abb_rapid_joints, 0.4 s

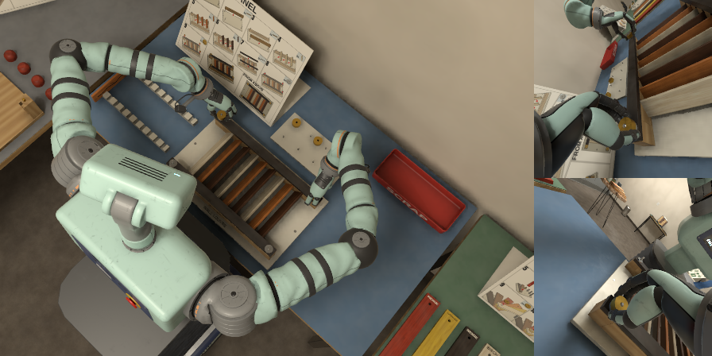R joints 83 44 -83 74 -109 127 0, 458 -184 906, -1 0 -100, -100 -2 1, 20, tips 13 22 104, 21 53 105, 6 56 105. L joints 59 72 -64 114 95 -48 7, 457 183 905, -1 -1 -100, -52 85 0, 19, tips 18 -23 104, 21 -54 105, 5 -54 105. Torso joints 258. Base. Camera 6 -306 2305, 27 18 -95, 67 -74 5
T_ROB_R: MoveAbsJ [82.5,44.1,-82.9,74.4,-109.1,126.8,-0.1], vmax, fine, tool0;
T_ROB_R: g_MoveTo 19.6;
T_ROB_R: Set_thumb [12.7,22.5,104.2];
T_ROB_R: Set_index [20.8,53.0,104.7];
T_ROB_R: Set_middle [5.6,56.4,105.0];
T_ROB_L: MoveAbsJ [58.8,72.3,-64.5,113.8,95.2,-48.0,6.9], vmax, fine, tool0;
T_ROB_L: g_MoveTo 18.5;
T_ROB_L: Set_thumb [17.7,-22.8,104.1];
T_ROB_L: Set_index [20.8,-54.3,105.0];
T_ROB_L: Set_middle [5.0,-53.7,104.7];
Set_torso [258.3];
Set_base [0.0,0.0,0.0];

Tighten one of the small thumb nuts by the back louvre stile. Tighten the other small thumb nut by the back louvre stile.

T_ROB_R: MoveAbsJ [82.4,44.2,-82.7,74.7,-109.1,126.5,0.3], vmax, fine, tool0;
T_ROB_R: g_MoveTo 25.6;
T_ROB_R: Set_thumb [12.7,18.7,104.5];
T_ROB_R: Set_index [21.0,57.0,105.0];
T_ROB_R: Set_middle [6.7,59.6,105.1];
T_ROB_L: MoveAbsJ [58.7,72.2,-64.5,113.6,96.0,-48.1,5.8], vmax, fine, tool0;
T_ROB_L: g_MoveTo 24.9;
T_ROB_L: Set_thumb [16.5,-19.1,104.2];
T_ROB_L: Set_index [20.4,-58.4,105.3];
T_ROB_L: Set_middle [3.8,-57.3,105.0];
